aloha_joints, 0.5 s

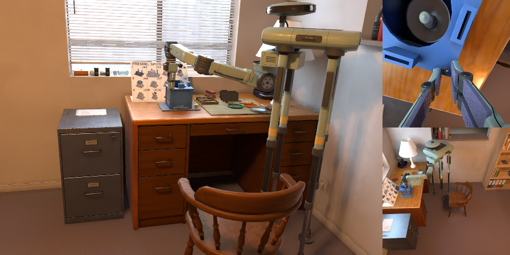R joints -44 103 84 78 78 99 84, 810 37 166, 0 0 -100, -87 49 1, 16. Torso joints 602. Base. Camera -252 1900 576, 41 -86 -31, -89 -45 5
[-0.761, 1.805, 1.458, 1.355, 1.365, 1.733, 1.459, 0.13, 0.602, 0.000, 0.000, 0.000]

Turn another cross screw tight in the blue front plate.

[-0.785, 1.863, 1.521, 1.392, 1.293, 1.673, 0.307, 0.13, 0.602, 0.000, 0.000, 0.000]
